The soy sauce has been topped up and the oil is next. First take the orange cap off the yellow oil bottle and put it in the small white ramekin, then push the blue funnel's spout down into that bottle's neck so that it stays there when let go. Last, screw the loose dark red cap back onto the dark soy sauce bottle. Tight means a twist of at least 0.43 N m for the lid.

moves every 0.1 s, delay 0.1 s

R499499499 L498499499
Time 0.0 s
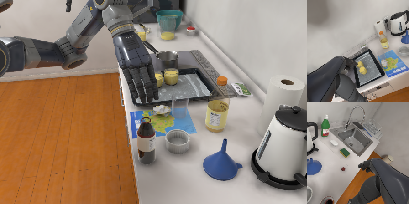C533 R495585400511599507540502408096t515488623i521606624m504606625r487607622l472604602e431585455 L438558499509599495404507473096t515512623i521394624m504394625r487393622l472396602e348554518

R499502499 L498502499
R498509500e499510500 L499509500e500510500
R498516500e499518500 L499517500e500518500
R499519500e500520500 L499519500e500520500
R499515500e501517501 L499515500e501517499
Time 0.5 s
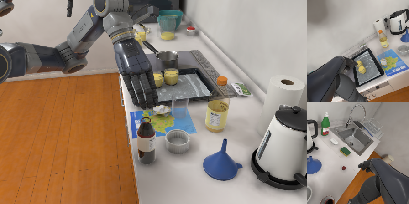C533 R495592400511599507540502408096t515488623i521606624m504606625r487607622l472604602e430591454 L438565499509599494404507473096t515512623i521394624m504394625r487393622l472396602e348560518

R499508499 L498508499
hold
R498499499
hold
hold
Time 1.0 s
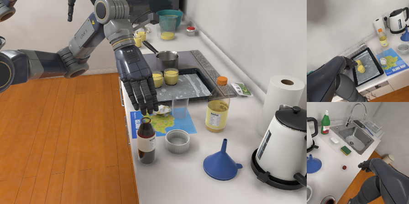C533 R495594400511599507540502408096t515488623i521606624m504606625r487607622l472604602e431593455 L438567499509599495404507473096t515512623i521394624m504394625r487393622l472396602e348562518

hold
hold
Ri501500500r500487501l500497502
Ri502500500m501500500r500460494l502476507
Ri502500500m502500500r502439468l506444494
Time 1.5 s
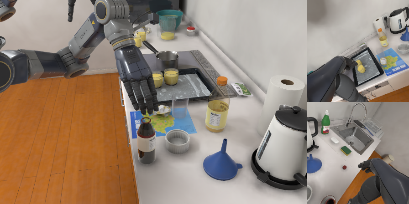C533 R495594400511599507540502408096t515488623i522605624m504606625r487589622l472597606e431593455 L438567499509599494404507473096t515512623i521394624m504394625r487393622l472396602e348562518

Rm502500500r503450451l507440465
Rr502476457l504463454
Rr501495479l501492467
Rl500501486
Rr500501495l501501495
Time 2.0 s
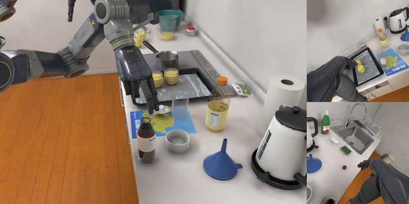C533 R495594400511599507540502408096t515488623i523606624m506606625r490539571l478539562e431593455 L438567499509599495404507473096t515512623i521394624m504394625r487393622l472396602e348562518

R500498500500500499500
R504495501500499497500
R512489504500499494500e506501496
R519481507501498490500r500500499e511502493
R526475510501497486500e512503492
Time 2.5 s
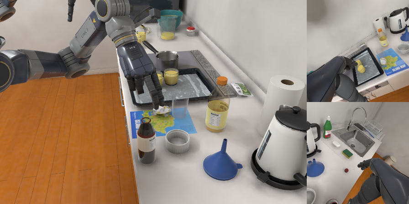C533 R501589402519598508542499409096t515488623i523606624m506606625r490540567l479539560e433594453 L438567499509599495404507473096t515512623i521394624m504394625r487393622l472396602e348562518

R531468513501496483500e515503490
R534462518501495481500e518503487
R536458524502493480500e520503485
R536456529502491479500e522503482
R534456534502490479500e522504480
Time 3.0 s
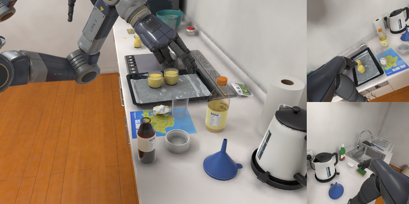C533 R522568414551585514549485414096t515488623i523606624m506606625r490540566l479539560e444595445 L438567499509599495404507473096t515512623i521394624m504394625r487393622l472396602e348563518

R531459540501489481500e523504477
R529466544501488483500e523504474
R527476547502487486500e522505471
R524488548502486490500e522503469
R522502545502487495500e520503468
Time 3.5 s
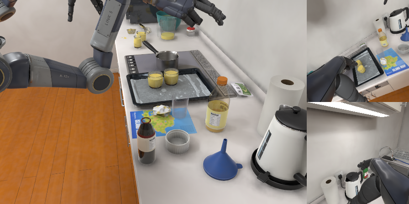C533 R539552440567568529561471426096t515488623i523606624m506606625r490540566l479539560e457596431 L438567499509599495404507473096t515512623i521394624m504394625r487393622l472396602e348562518

R521515540502488499500e518502468
R520526533502490502500e516502467
R518536525503492505500e514502468
R517543517504495508500e512501469
R515546508504497510500e510499471
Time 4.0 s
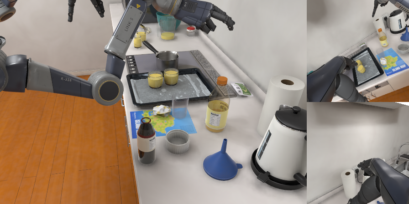C533 R549566457559570541573477436096t515488623i523606624m506606625r490540566l479539560e464596417 L438567499509599495404507473096t515512623i521394624m504394625r487393622l472396602e348562518

R513546500503499510500e508499473
R511545495503501510500e506499476
R509540492503502509500e504499480
R506533490503503508500e503498484
R504526490502503507500e502498487
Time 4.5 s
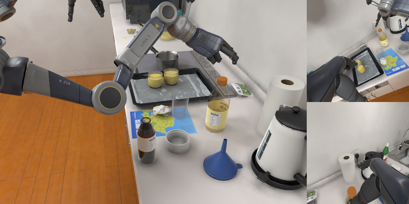C533 R557593455545577545574496433096t515488623i523606624m506606625r490540566l479539560e469596400 L438567499509599495404507473096t515512623i521394624m504394625r487393622l472396602e348562518

R502518492502502505500e502498491
R500509496 L498499500
hold
R498499499
hold
hold
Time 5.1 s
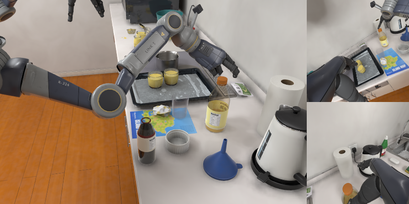C533 R558598453542579545573500432096t515488623i523606624m506606625r490540566l479539560e469596397 L438567499509599495404507473096t515512623i521394624m504394625r487393622l472396602e348562518

hold
hold
R497498500
R496497500
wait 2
R500502501t500502501i500496501m500498500
R501506502t500510501i500486501m500489500
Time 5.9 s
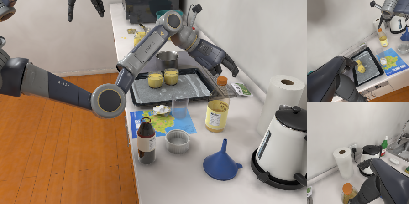C533 R557598453542579545573500432096t515488623i523605624m506606625r490540566l479539560e469597397 L438567499509599495404507473096t515512623i521394624m504394625r487393622l472396602e348562518

R502510504t500511501i500486501m500488500
R504512506t500514501i501489500m500488500
R504513506t500512500i501489500m500488500
R504513505t500512500i500490500m500488500
R504513505t500505500i500498500m500497500l500500499
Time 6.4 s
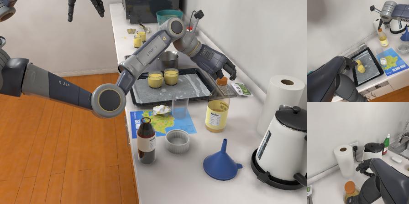C533 R560604455542579545573500432070t515504625i524587626m506590625r490540566l479539560e468598399 L438567499509599495404507473096t515512623i521394624m504394625r487393622l472396602e348562518

R504513505t501525497i499489499m500488498r500500498l500500498
R504513505500501500500t500501500i500499500m500499500r500500499l500500499
R503513505t501523495i499486498m500486497r500500499l500500499
R502510505t499492501i500503500m500501501r500500501l500500501
R502507503t499492501
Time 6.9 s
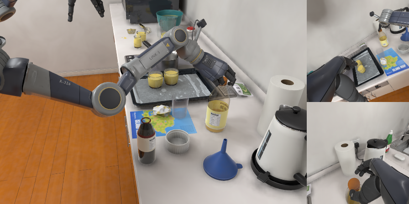C533 R563613459542579545573500431034t516525623i523573625m506575624r490540565l479539558e467599403 L438567499509599495404507473096t515512623i521394624m504394625r487393622l472396602e348562518

R500503501t499485502i501507501
hold
Rt500499500
hold
Rt500505500i500496500m500496500
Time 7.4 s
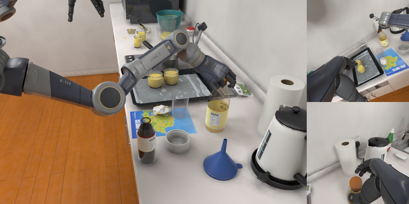C533 R564614459542579545573500431053t515512625i524581626m506580625r490540566l478539559e467599403 L438567499509599495404507473096t515512623i521394624m504394625r487393622l472396602e348562518

Rt500505500i500495500m500495500
Rt500505500i500494500m500495500
Rt500505500i500494500m500495500
Rt500505500i500494500m500495500
Rt500505500i500494500m500495500
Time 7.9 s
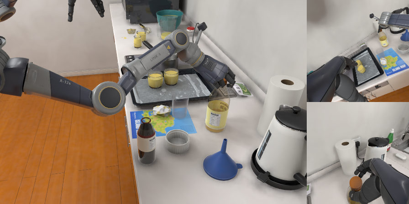C533 R564614459542579545573500431041t515518625i524574626m506574625r490540566l478539559e467599404 L438567499509599495404507473096t515512623i521394624m504394625r487393622l472396602e348562518

Rt500506500i500494500m500495500
Rt500506500i500494500m500495500
Rt500501500i500493500m500498500
Rt501510498i499495499m500497499
Rt502524493i498490496m500491496r500500497l501500498
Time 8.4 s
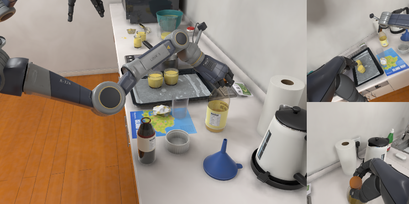C533 R564614460542579545573500431031t515521625i524566626m506568626r490540566l478539559e467599404 L438567499509599495404507473096t515512623i521394624m504394625r487393622l472396602e348562518

Rt504536487i497485494m500485494
Rt504537486i497482494m499484493r500500497l501500497
Rt504537486i497481494m499483493r500500497
Rr500500497l501500498
Rt504536486r500500497l500500498
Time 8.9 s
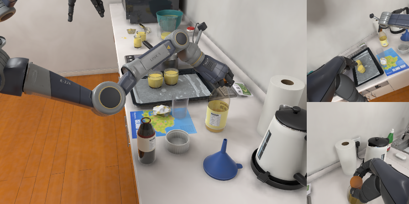C533 R564614459542579545573500431027t515524625i523566626m506567625r490540562l479539556e467599404 L438567499509599495404507473096t515512623i521394624m504394625r487393622l472396602e348562518

Rr500500497l500500498
R499498499
R498491499i498481493r500501497l500501498
R498481500
R498470500e506483502
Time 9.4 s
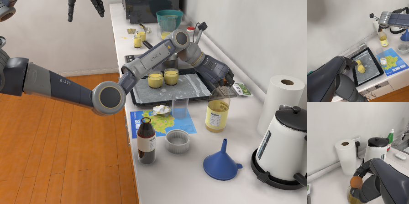C533 R564612459542579545573500431027t515525625i523566626m506568625r490540558l479540553e468597404 L438567499509599495404507473096t515512623i521394624m504394625r487393622l472396602e348562518

R495464499500499500500t504536486r500501499l500501499 L498500499499499499500
R487464496500497500500 L502508496496496496500
R478469493500496500500 L507517493491493493500
R467481489500494500500r499501499l500501499 L513526490486490490500
R459491488500492500500 L517533487483487488500
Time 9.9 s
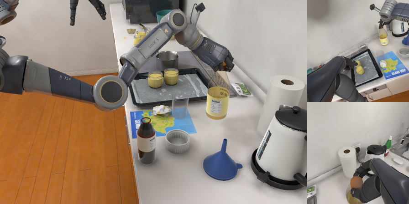C533 R557596458540579547576500435027t514524625i524566625m506568625r490541557l478541552e469596399 L442572497517597486407511465096t515512623i521394624m504394625r487393622l472396602e347572518

R456497487500491500500e491524475 L518536485481485487500
R455498487500490500500e490522476 L518536485481485486500
R454499490500489500500e489521480 L517536485481485486500
R454499494500489501500e489519485 L517536484481485487500
R454500500500489501500e489517490 L518537485481485487500
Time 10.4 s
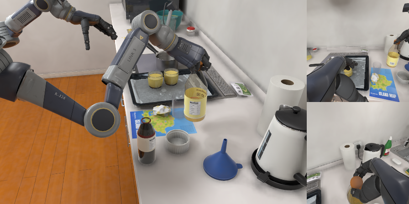C533 R536595452533579553585500448027t513524625i524565625m506568625r490542556l478542551e464606388 L453590489544582464422515439096t515512623i521394624m504394625r487393622l472396602e345593515

R454501505500488500500e489515493 L519538485481485486500
R455503510500488500500e490513497 L520538483481484486500
R457504514500488501500e492512500 L521540482482485487500
R458505516500488501500e492511502 L523540483486488489500
R460507516500488500500t506536486m500482493r500501500e491512502 L524539484490492493500
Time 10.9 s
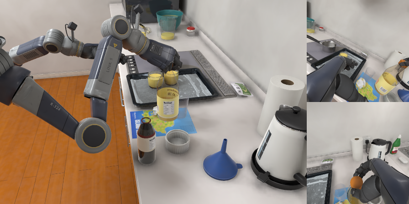C533 R509597456519579559595500469027t513524625i524565625m506568625r490542556l478542551e457616385 L467613479575549456448504415096t515512623i521394624m504394625r487393622l472396602e345622494

R470515512500491500500e487515499 L523536485494495496500
R482524506500495501500e482518496 L523533487
R491527502e480519495 L519526490
R497526500e480518495 L514518493
R498519500e485512496 L507508497
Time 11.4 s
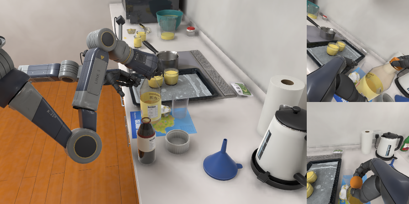C533 R498609461512579560598501480027t514524625i524566625m507567625r490543556l478542551e448626383 L480630471580542457453500412096t515512623i521394624m504394625r487393622l472396602e351625484

R498511500e491507497
R498505499
R498503499
hold
hold
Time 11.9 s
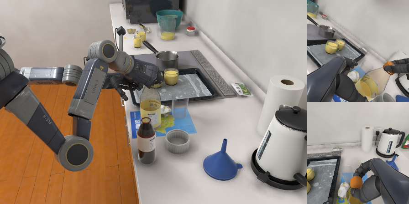C533 R498614461512579560598500480027t515524625i524566625m507567625r490543556l478542551e444628382 L481632471580542458453500411096t515512623i521394624m504394625r487393622l472396602e352624484

hold
R499500500
hold
L498499500
L498498500
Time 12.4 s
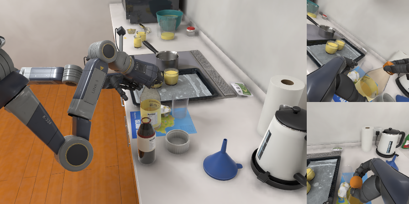C533 R498614461512579560598501480027t515524625i524566625m507567625r490543556l478542551e445628382 L481632471580542458454500411096t515512623i521394624m504394625r487393622l472396602e352624484

hold
Rt506536485m498482492
hold
R499498500
hold
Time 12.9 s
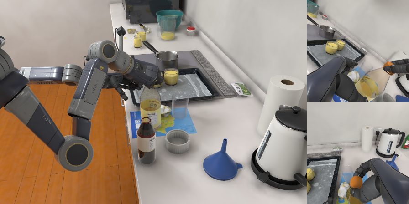C533 R498614461512579560598500480027t516524624i524566625m505567625r490543556l478542551e445628382 L481631471580542458454500411096t515512623i521394624m504394625r487393622l472396602e352624484

hold
hold
R498499499t503531489i498484495m500486494
R498500499t501514497i499493498m500494498
Rt500499500i500501500m500501500
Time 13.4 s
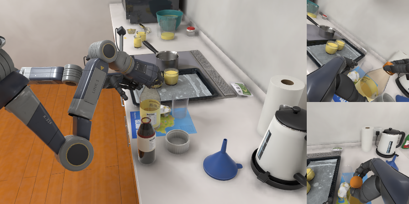C533 R498614461512579560598500480027t516524624i524566626m505567625r490543556l478542551e444628382 L481631471580542458454500411096t515512623i521394624m504394625r487393622l472396602e352624484

R498501500t500498500i500502500m500502500
Rt500498500i500503500m500503500
Rt500497500i500504500m500504500
Rt500492499i500510499m500509500r500500503l501498502
Rt499494499i500508499m501506500r500499504l500499503
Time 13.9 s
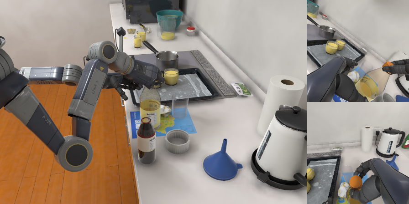C533 R498615461512579560598501480036t516520625i524571626m505572625r490543556l478542551e444628382 L481631471580542458454500411096t515512623i521394624m504394625r487393622l472396602e352624484

R499498499500500499500t499497500i500505500m501504500r500498507l501498506
Rt499500500l500499504
R498499500t500501500r500501503
Rt500501500r500500502l500500502
Rr500500502
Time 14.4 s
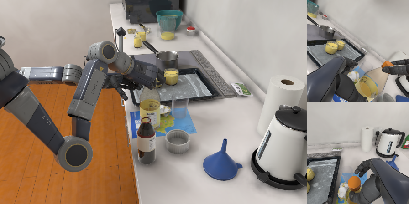C533 R498614461512579560598500480047t515515624i524577625m506577625r490541563l478540557e444628382 L481631471580542458454500411096t515512623i521394624m504394625r487393622l472396602e352624484

Rr500499502 L501501498
Rl501500501 L504502497
R499494500496498500500 L507503495
R499489501491495500500 L510505494
R500485502486491500500l500500501 L511506492
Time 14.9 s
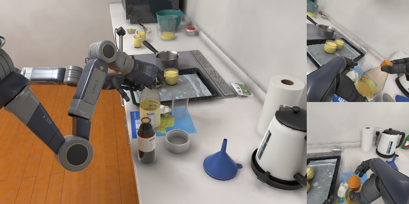C533 R498614461511580558598500481046t515516624i524577625m506577625r490540566l479539559e446627382 L483633470580542458454500411096t515512623i521394624m504394625r487393622l472396602e354624483

R500484502481488500500 L511506493t500498501i500502501m500502500r500503500l500502501
R499486502479487499500 L511506493t500496501i500505501m500505500r500505500l500503502
R499490503479487499500 L510506493t500496501m500505500r500505500
R499493503479487500500e522468509 L510505493t500494501i500502501m500501500l500502501
R498494503479488500500 L511505493t500498500i500501500m500502500
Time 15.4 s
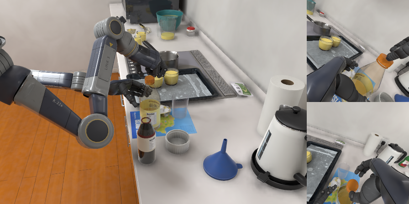C533 R498607461502597525600496507046t515516624i524577625m506577625r490540566l478539560e463608388 L491637465580542458453500412094t515508624i521399625m504398625r488398622l472398604e361620477

R498495502482489499500 L511506492i500501500
R498496502487491500500 L511505493
R499497501493495500500 L509504494
R498498500 L506503496
L502502497
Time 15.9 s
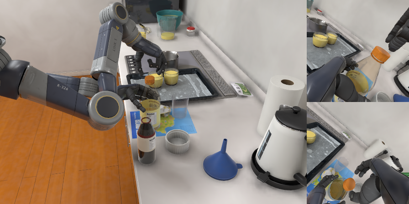C533 R498606461500600500597500523046t515516624i524577625m506577625r490540566l478539560e468600391 L498640462580542458453500412091t515506624i521400625m504400625r488399622l472399604e367617472

hold
hold
hold
L499499500
hold
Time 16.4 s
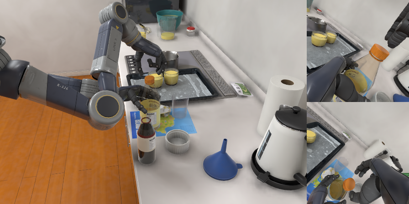C533 R498606462500600500597500523046t515516624i524577625m506577625r490540566l478539560e468600391 L498641461580542458454500411091t515506624i521400625m504400625r488399622l472399604e368617471

R499500499
hold
R499500500499500500500
hold
hold
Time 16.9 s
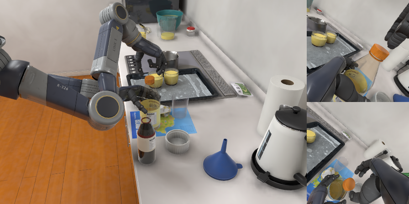C533 R498606461500600500597500522046t515516624i524577625m506577625r490540566l478539560e468600391 L498641461580542458454500411091t515506624i521400625m504400625r488399622l472399604e368617471

L497499502t500496501i500502500m500501500r500503500l500501501
L496499504t500485502i500507501m500504500r500507500l500505503
L496499503t500494500i500505500m500505500r500505500l500501500
L497499501i500504500m500505500r500505500l500503502
Lt500507499i500503499m500505500r500505500l500505502
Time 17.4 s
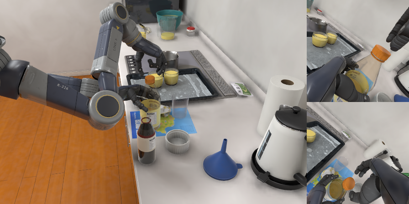C533 R498606461500600500597500522046t515516624i524577625m506577625r490540566l478539560e468600392 L498641463580542458454500411078t515497625i521406626m504404625r488405622l472404606e367617472

Li500504500m500505500r500505500
Li500505500m500505500r500505500l500502501
Li500506500m500505500r500505500l500507501
Lm499500500r500505500l500508501
Li500501500m500499500r500505500
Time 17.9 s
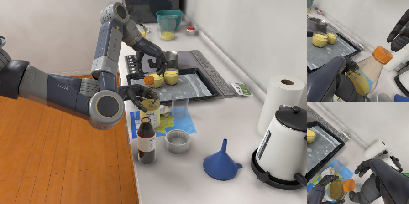C533 R498606462500600500597500522046t515516624i524577625m506577625r490540566l478539560e468600392 L498641463580542458454500411078t515504624i521412625m504411625r488412621l472412609e367617472

Lt501476501i500511500m500506500r500503500l500501500
Lt502452496i499523498m501513499r500505500l500499500
Lt504438486i499532494m500517497r500509499
Lt503443487i499533494m500517497r501511499
L498502500t503445484i500535493m500520496r501511499l501503500
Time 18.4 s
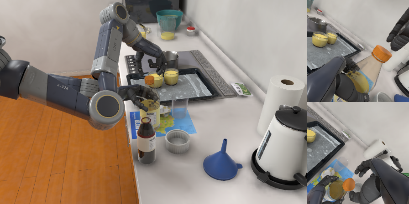C533 R498606461500600500597500522046t515516624i524577625m506577625r490540566l478539560e468600392 L498641463580542458453500411063t517492626i520415625m504413625r487414621l472414609e367617472

L498505500r501511499
L498508500t502449484r500511499
L498512501r500511499
L498515501
L498517501
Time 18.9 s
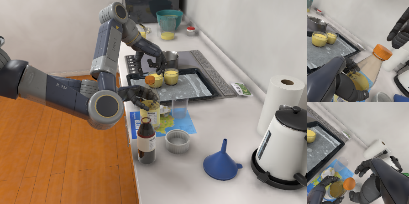C533 R498606461500600500597500522046t515516624i524577625m506577625r490540566l478539560e468600392 L498641462581541458453501412057t519489626i522418625m504416625r488418621l473417609e367617471

R500500500 L498517501500499502500t501448482i498530493m500515497r500508499
hold
hold
hold
R500503501t500504500i499498500m500499500
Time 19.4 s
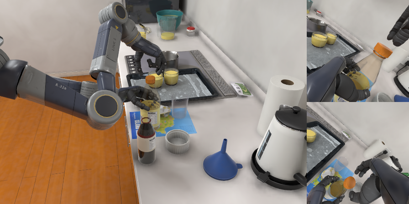C533 R498606461500600500597500522046t515516624i524577625m506577625r490540566l478539560e468600392 L498642462581541458453503412056t522488625i522417625m505416625r488418621l473417609e367618470

R500508502t501512499i499494499m500495499r500500498l501500498
R500513502t500505500i500497500m500497500r500499500l501500500
R500516502t500497500i500501500m500501500r500500501
R500514502
R500510502i500502500
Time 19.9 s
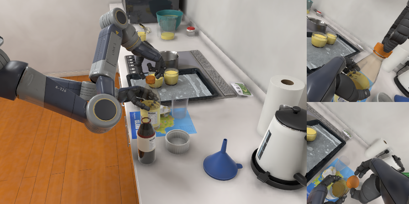C533 R498611462500600500597500523037t515522624i524574625m506574625r490540565l479539559e466603391 L498642462581541458453503412056t522488625i522417625m505416625r488418621l473417609e367618470

R500505501
hold
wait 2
R501500500
R502500501
hold
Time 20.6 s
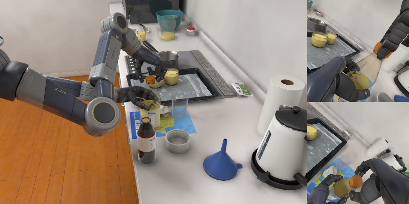C533 R498614463500600500597500523044t515517624i524576625m506577625r490540566l479539560e465605391 L498642462581541458453503412056t522488625i522417625m505416625r488418621l473417609e367618470

R501500500501500500500
hold
hold
R500501500t500504500i500496500m500496500
R499502500499501500500t500505500i500495500
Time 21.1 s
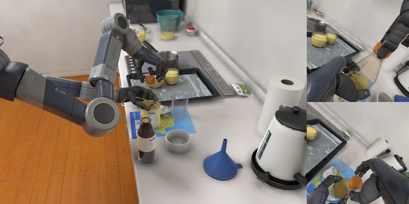C533 R498614463500600500597500522044t515517624i524576625m506577625r490540566l479539560e465605391 L498642462581541458453503412056t522488625i522417625m505416625r488418621l473417609e367618470

Ri500495500m500496500
R500500500500500500500t500504500i500495500m500496500
Rt500503500i500495500m500496500
Rt500503500i500495500m500496500
Rt500499500i500501500m500496500
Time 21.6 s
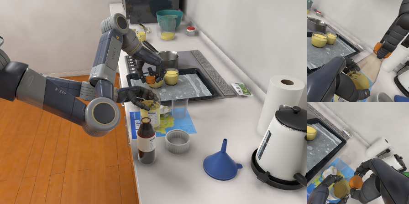C533 R498614463500600500598500522032t515523624i524570626m506570625r490540566l479539560e465605391 L498642462581541458453503412056t522488625i522417625m505416624r488418621l473417609e367618470

Rm500496500
Rt500509498i499494498m500497499r500500499
Rt502526493i498485496m500490496r500500497l500500498
Rt502529491i498484496m500488495
Rt502529490i498484495m499487494r500500497l500500497
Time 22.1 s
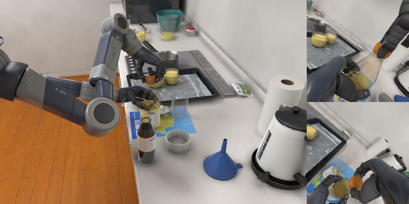C533 R498614463500600500598500522028t516525624i523568625m506567625r490540564l479540559e465605391 L498642462581541458453503412056t522488625i522418625m505416624r488418621l473417609e367618470

Rt503530489i498483495m499486494r500500497
Rt503531489r500500497l501500498
Ri498482494m500486494r500500497l501501498
Rt503532488m500485494r500500497l501501498
R500500500500498500500t503533487i498481494l500500498e502497497
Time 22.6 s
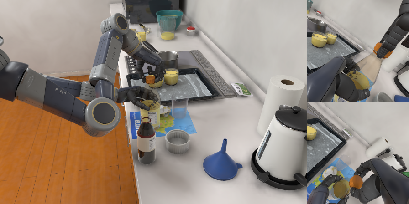C533 R498614463500600500598500522027t516525624i524568625m506567624r490540560l479540555e465605391 L498642462581541458453503412056t522488625i522418625m505416624r488418621l473417609e367618470

R500500500500488500500t503534487m500484494r500501497l500500498
R500500500500476500500t504538484i497479493m500483493l500500498
R500500500500471500500t502542480i496476491m500481491
R500500501500471500500m500483492r499501499l500501499
R500500501500471500500t497542480l500501499e498500485
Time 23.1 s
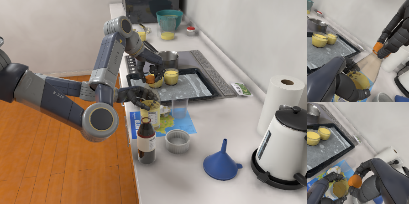C533 R498614462500600500584500554025t522526624i524569625m506564624r490541557l479540552e464606383 L498642463582541459454503411056t523488625i522418625m505416624r488419621l473417609e367618470

R499500501500472500500t494541481i497474491r500501499
R498500501500482500500
Rt488540481i498473490m500487494r500502499
hold
R499500500t485539481
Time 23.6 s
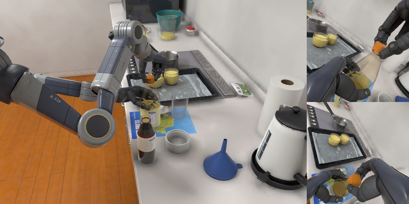C533 R498614463501600500564500577024t528528623i521570626m506563624r490543556l478541551e464606380 L498642463582541460455503411055t524488625i522418625m505417624r488419621l473417609e367618470

R499500500500497500500
R499500500500490500500t484540481
R499500500500484500500 L498514499
R499500501500488500500
R498500501
